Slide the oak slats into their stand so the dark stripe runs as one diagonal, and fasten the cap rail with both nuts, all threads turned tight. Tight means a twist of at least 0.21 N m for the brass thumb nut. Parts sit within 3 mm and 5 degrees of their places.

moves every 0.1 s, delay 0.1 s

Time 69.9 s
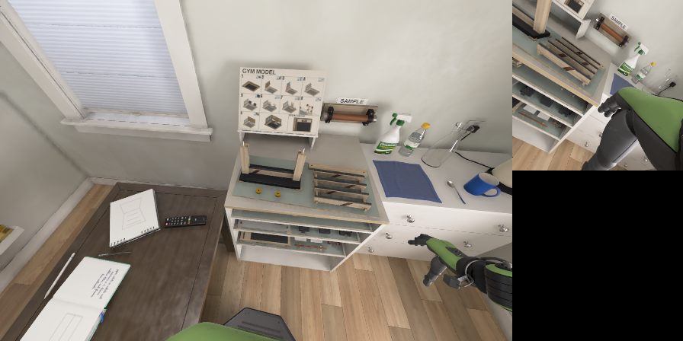C548 R627658298500600500520500598096t515488623i521606624m504606625r487607622e628552230 E512548

hold
E490501
E466503
E432505
E400508
E379510
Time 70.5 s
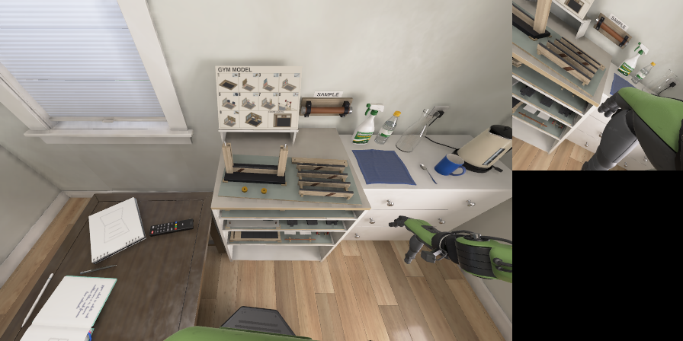C549 R609658324500600500498500600096t515488623i521606624m504606625r487607622e626552258 E499549

E374510
E387509
E417506
hold
hold
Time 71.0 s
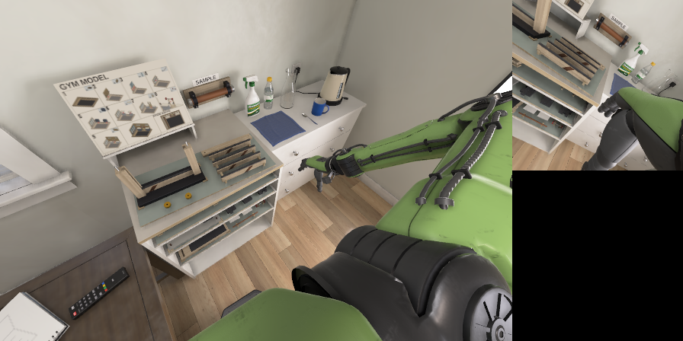C551 R548657368500600500448500585096t515488623i521606624m504606625r487607622e596551319 E468552

hold
hold
hold
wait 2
B503500503
B513500514
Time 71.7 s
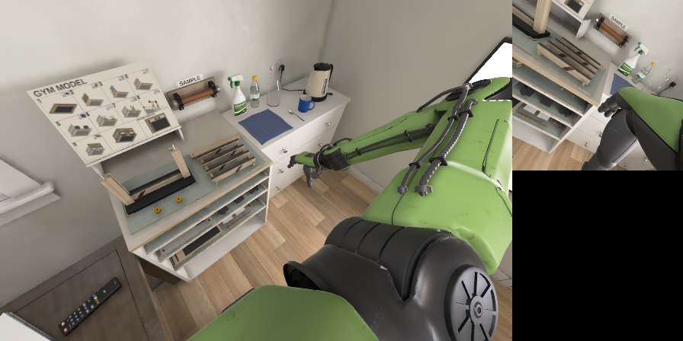C551 R545657369500600500445500584096t515488623i521606624m504606625r487607622e594551322 E467552

B527501531
R496501503 B541502547
B552503559
R495501504 B559503565
B561504567
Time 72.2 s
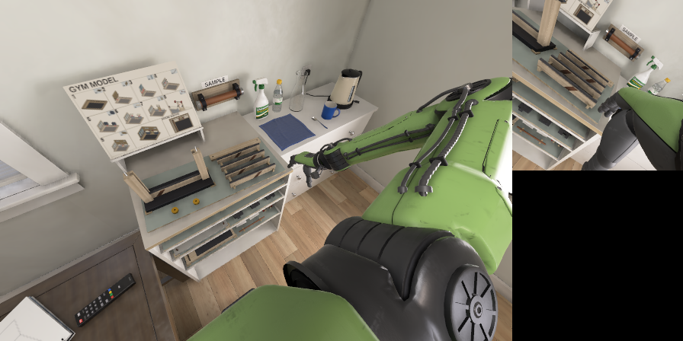C551 R544657369500600500445500584096t515488623i521606624m504606625r487607622e589551326 E467552

B559503564
B552503557
B540502544
B526501530
B511500511
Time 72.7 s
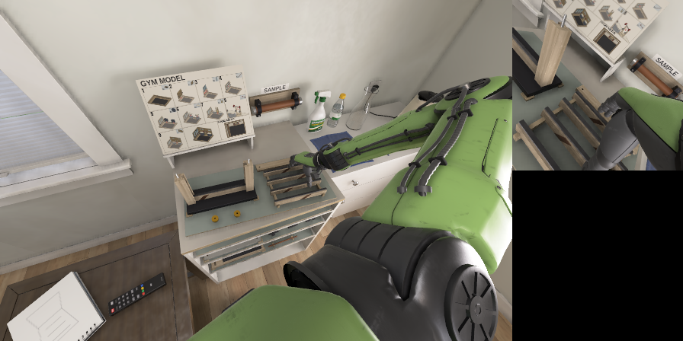C552 R545658368500600499445501584096t515488623i521606624m504606625r487607622e594551321 E467552

R505498495
hold
hold
hold
hold
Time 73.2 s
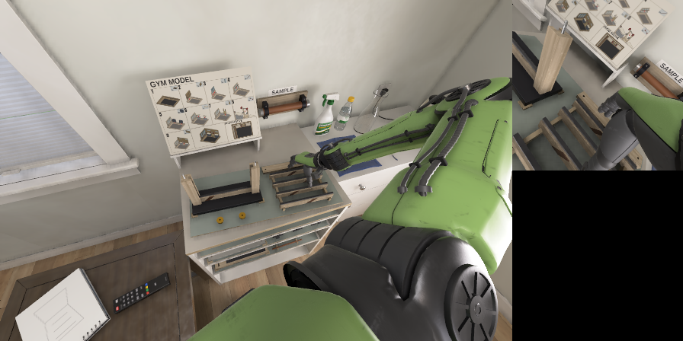C551 R545657369500600500445500584096t515488623i521606624m504606625r487607622e594551322 E467552

hold
hold
hold
hold
hold
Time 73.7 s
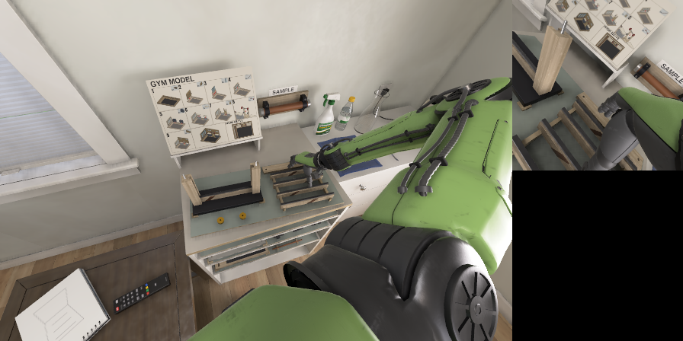C551 R545657369500600500445500584096t515488623i521606624m504606625r487607622e594551321 E467552

hold
Ri501500500r500492501
Ri502500500m501500500r500462496
Rm502500500r502437471
Ri502500500m502500500r502446450
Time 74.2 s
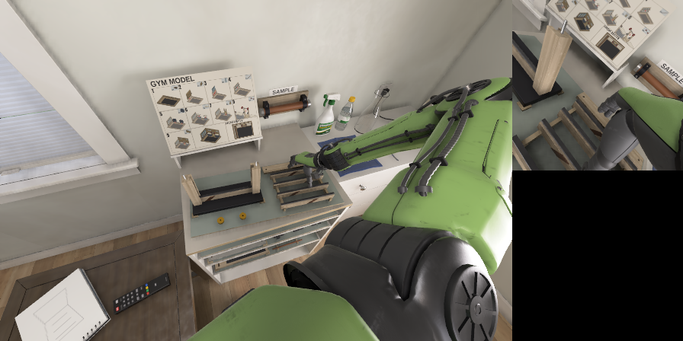C551 R545657369500600500445500584096t515488623i522605624m504606625r487582621e594551321 E467552

Rr503472453
Rr501495472
Rr500500491
Rr500501496
R502501500500501500500t500508501i500489501m500492500
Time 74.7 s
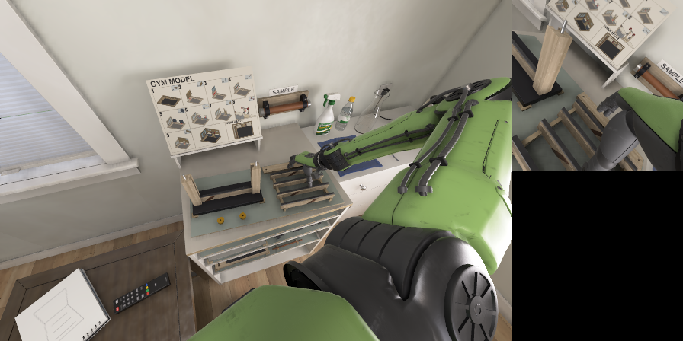C551 R545657369500600500445500584096t515488623i524605624m506606625r490540568e594551321 E467552

R505503499499504501500t500512501i500485501m500488500
R510506499499507502500t500512501i500487500m500488500
R514508499499509503500t500512500i500489500m500488500
R518510498498512504500t500513500i500488500m500488500
R520511498498513505500t500513500i500487500m500488500
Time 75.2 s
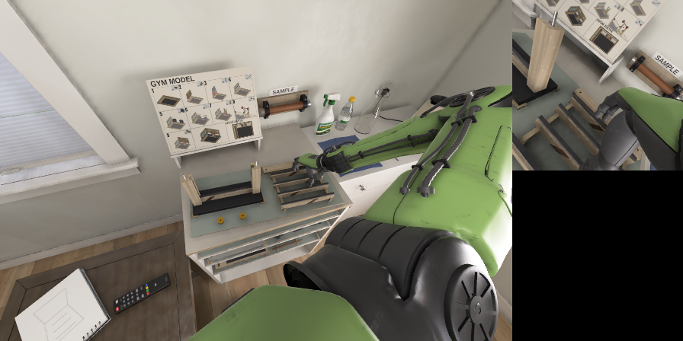C551 R550660368496600499455500589070t515503624i524587625m506590625r490541567e598555317 E467552

R519511498498513505500t500512500i500488500m500488500
R517510498498512504500t500511500i500488500m500488500
R514508498499510503500t500510500i500489500m500488500
R510506498499507502500t500509500i500495500m500488500
R506503499500504501500t500508500i500496500m500495500
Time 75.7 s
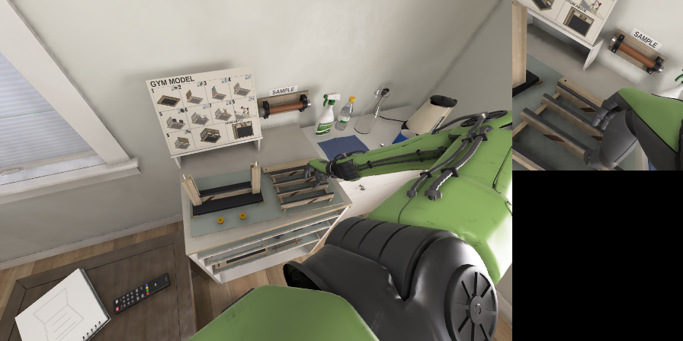C551 R558665367488599497475500597034t515521624i524568626m506571625r490541567e602561311 E467552

R503501500t500503500m500496500
Rt500504500
Rt500505499i499496499m500495499r500500499
Rt500502500i500499500m500499500
R500502500
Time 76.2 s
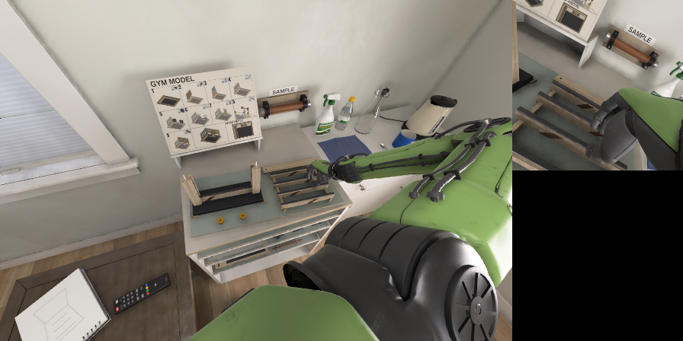C551 R559666367488599497477500597020t515529624i523564625m506564625r490541566e603562310 E467552

R500509500i500502500e500508501
R500518500i500501500e500517500
R499524500e501523499
R499526500e501525498
R499525500e501524499
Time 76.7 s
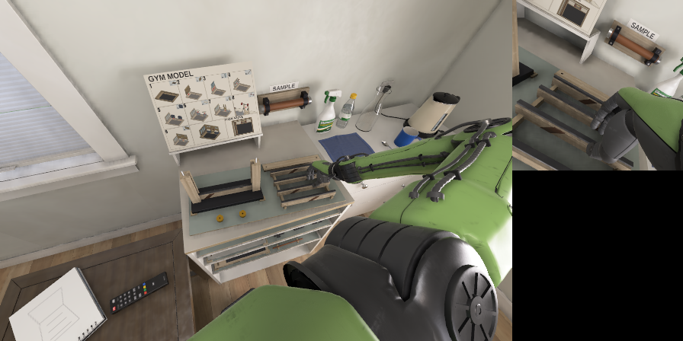C551 R559666367488599497477500597022t515528624i524565625m506565625r490541566e603563310 E467552

R499520501e499519502
R499511501e498510503
hold
hold
hold
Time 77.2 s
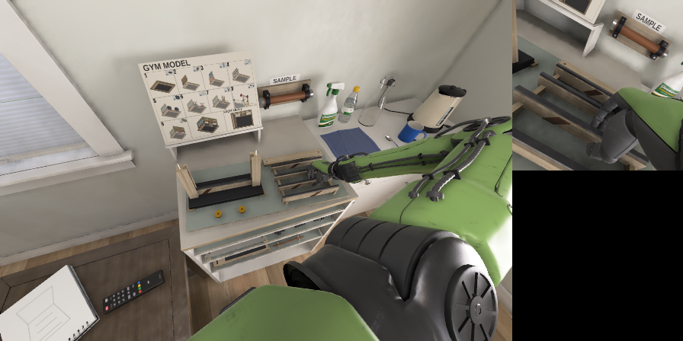C551 R559666367488599497477500597022t515528624i524565625m506565625r490541566e603561311 E467552

hold
Rt500502500i500498500m500498500
Rt500506500i500495500m500495500
Rm500495500
Rt500505500i500495500m500495500
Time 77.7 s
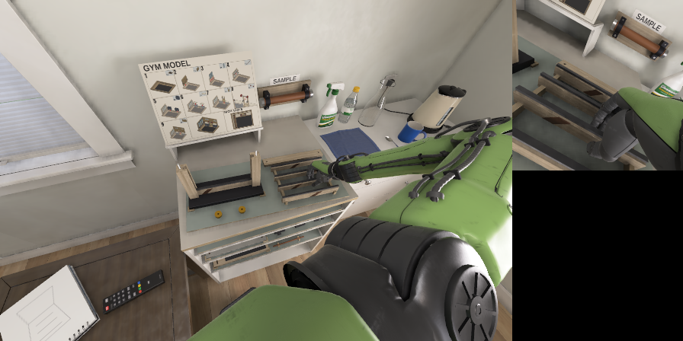C551 R559666367488599497477500597014t515533625i524561625m506561626r490541566e603562311 E467552

Rt500505500i500495500m500495500
Rt500505500i500495500m500494500
Rt500502499i500499499m500499499
Rt501507498i499497499m500497498r500500499
Rt501512496i499495498m500495497r500500497
Rt501514495i499494498m500493497
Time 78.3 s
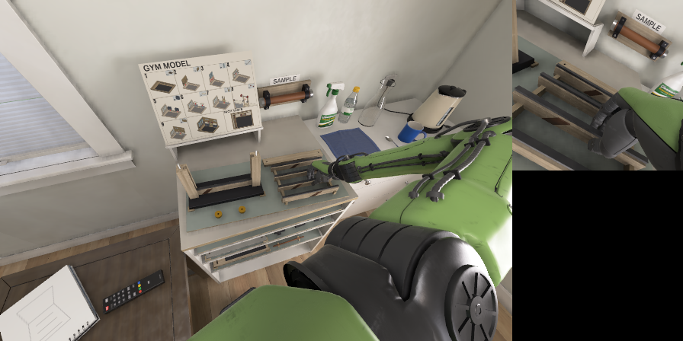C551 R559666367488599497477500597008t515535625i524558626m506559626r490541565e603562311 E467552

Rr500500497
Rt501514495i499492497m499492496r500500497
Rm499492497
Rr500500497
hold
Ri498493498r500501497
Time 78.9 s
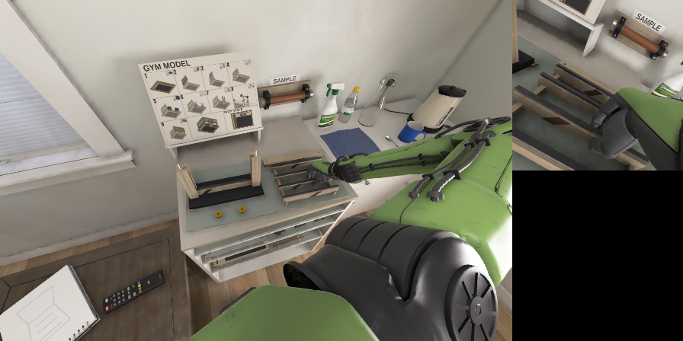C551 R559666367488599497477500597007t515536624i525558625m506558626r490541560e603562310 E467552

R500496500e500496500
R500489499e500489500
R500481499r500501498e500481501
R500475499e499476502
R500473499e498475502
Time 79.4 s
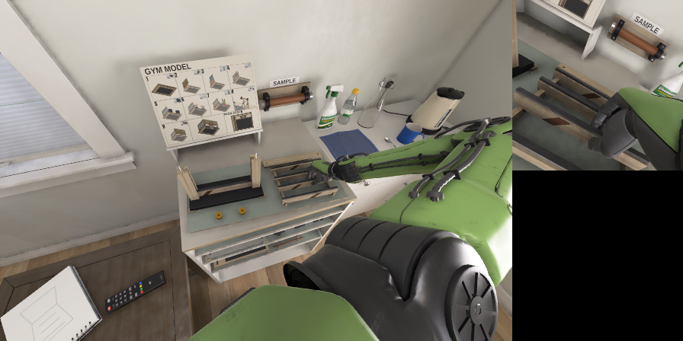C551 R559666367488599497477500597007t515536624i524558626m506558626r490542556e603560311 E467552

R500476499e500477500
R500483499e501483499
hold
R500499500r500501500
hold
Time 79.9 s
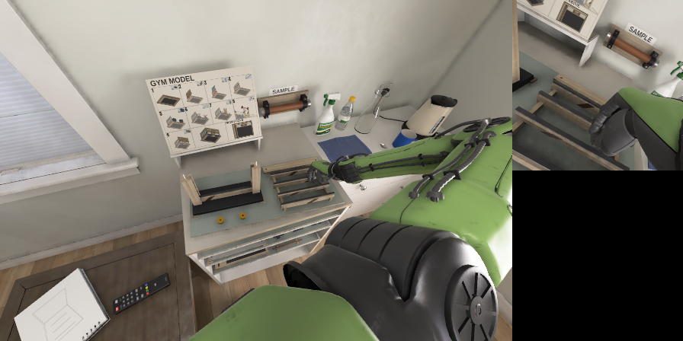C551 R559666367488599497477500597000t516545621i523554624m506552624r490543556e603562311 E467552

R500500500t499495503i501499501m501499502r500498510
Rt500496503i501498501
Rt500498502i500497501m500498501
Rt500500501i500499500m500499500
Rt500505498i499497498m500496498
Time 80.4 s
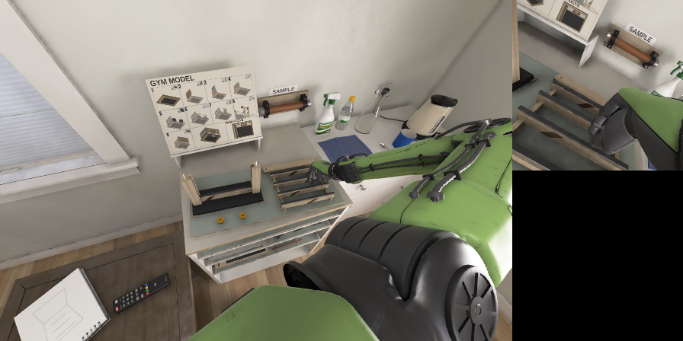C551 R559666367488599497477500597000t515541624i524552626m506551625r490541565e603562310 E467552

Rt501509497i499495498m500495498r500500498
Rt500505497i499499499m500498498
Rt500495500i501506501m500507500r500499500
Rt499487500i500510500m500514500r500500502
Rt499486501i500511500m500514501r500500502
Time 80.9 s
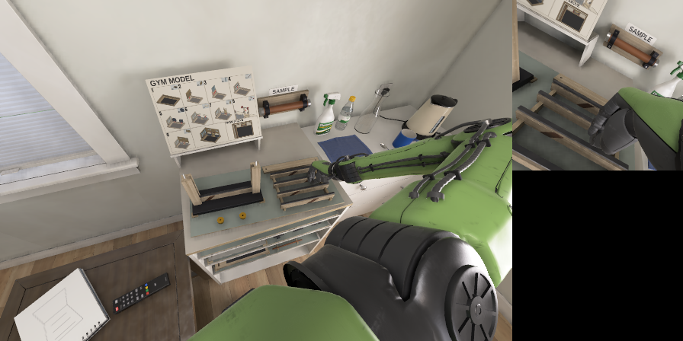C551 R559666367488599497477500597000t515541623i524554625m507554624r490540564e603562310 E467552

Rt500490501i500509500
hold
hold
hold
hold
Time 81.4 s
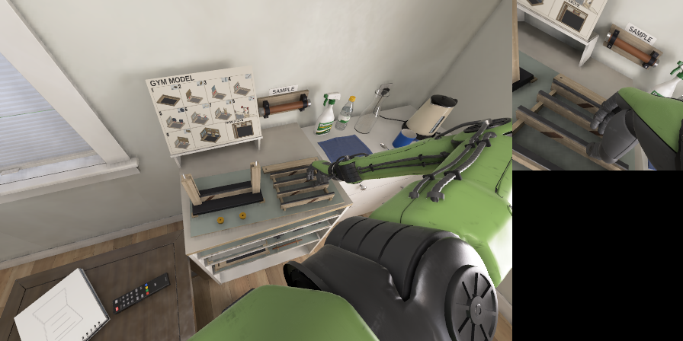C551 R559666367488599497477500597022t515528624i524565625m507566626r490540566e603562310 E467552

hold
R500504500e499503501
R500511500e499511501
R499520500e501519499
R499525501e501525498
R499526501e501525498
R499523501e499522501
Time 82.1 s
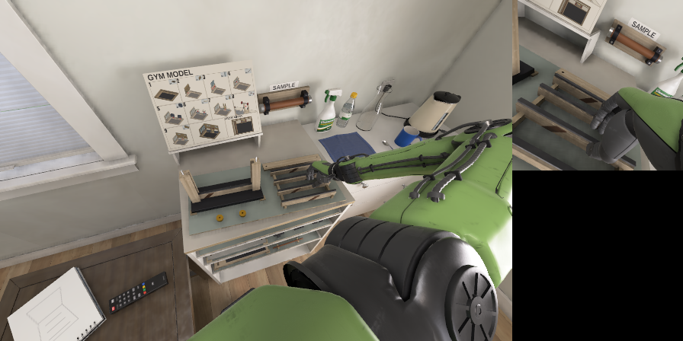C551 R559666367488599498477499597022t515528624i524565625m507566626r490540566e603564310 E467552

R499517501e498515503
hold
hold
hold
hold
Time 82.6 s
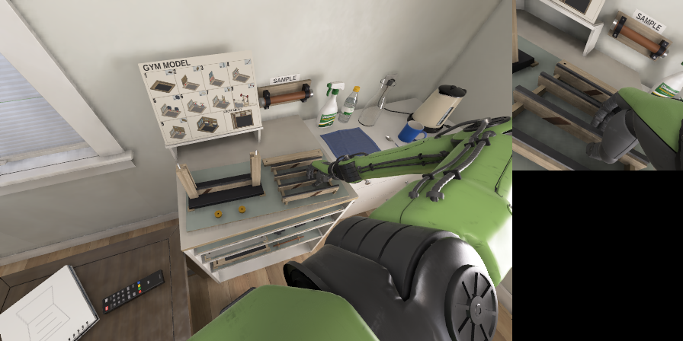C551 R559666367488599497477500597022t515528624i524565625m507566626r490540566e603562310 E467552

hold
Rt500506500i500496500m500494500
hold
Ri500495500m500494500
Rt500505500i500495500m500494500
